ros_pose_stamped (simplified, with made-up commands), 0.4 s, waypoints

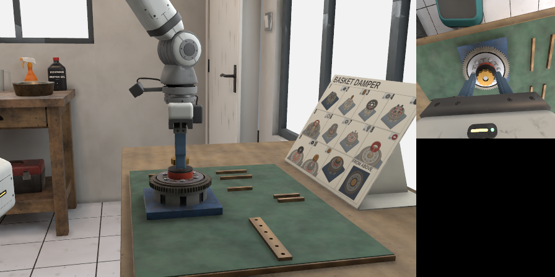R 481 255 933, 0 -1 -100, -7 100 -1, 46. Base. Camera 522 -593 1155, 2 98 -21, 100 -2 0
pose: {position: {x: 0.4812, y: 0.2548, z: 0.9334}, orientation: {x: 0.035, y: -0.999, z: 0.003, w: 0.001}}
gripper: {position: 0.0460}
base: {forward: 0.0000, left: 0.0000, turn_left: 0.000}

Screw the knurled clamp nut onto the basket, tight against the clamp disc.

pose: {position: {x: 0.4814, y: 0.2551, z: 0.9341}, orientation: {x: 0.132, y: -0.991, z: 0.001, w: 0.001}}
base: {forward: 0.0002, left: 0.0000, turn_left: 0.000}
